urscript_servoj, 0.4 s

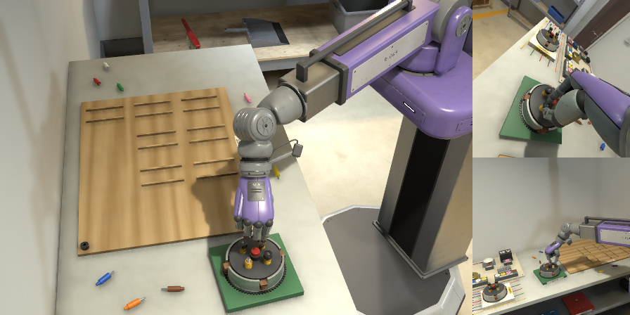R joints -16 85 79 30 -63 -58, 619 255 952, -1 -1 -100, 43 90 -1, 0, tips 15 34 122, 16 60 122, 7 32 70, -8 29 64, -17 31 57. Torso joints 705. Base. Camera 997 916 1847, -32 -67 -67, -90 43 0
servoj([-0.2709, 1.4809, 0.079, 0.5299, -1.0973, -1.0089])
rq_move(255)
set_thumb([0.015, 0.034, 0.122])
set_index([0.016, 0.060, 0.122])
set_middle([0.007, 0.032, 0.070])
set_ring([-0.008, 0.029, 0.064])
set_little([-0.017, 0.031, 0.057])
set_torso([0.705])
set_base([0.000, 0.000, 0.0000])

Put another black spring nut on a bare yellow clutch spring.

servoj([-0.4377, 1.4679, 0.036, -0.1909, -0.8526, 0.3235])
rq_move(254)
set_thumb([0.017, 0.052, 0.116])
set_index([0.019, 0.044, 0.117])
set_ring([-0.008, 0.029, 0.063])
set_base([0.000, 0.000, 0.0002])
